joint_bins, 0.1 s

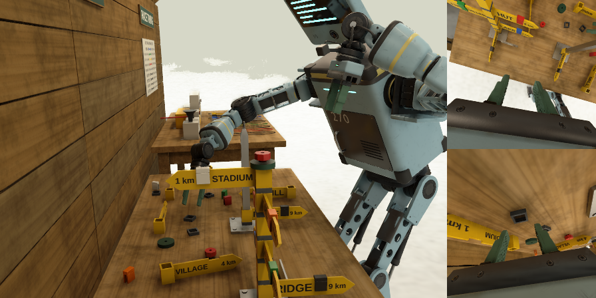R joints 95 37 -95 67 95 -32 -22, 664 -219 62, 41 42 -81, -70 71 1, 50. L joints 120 63 -57 121 100 -107 41, 429 296 454, 27 -9 -96, -30 -95 1, 47. Torso joints 410. Base. Camera 1137 1162 610, -39 -89 -23, -91 41 -4

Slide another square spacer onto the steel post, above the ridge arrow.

123 122 131 117 131 129 120 116 128 128 128 128 128 128 128 108 128 128 128 128
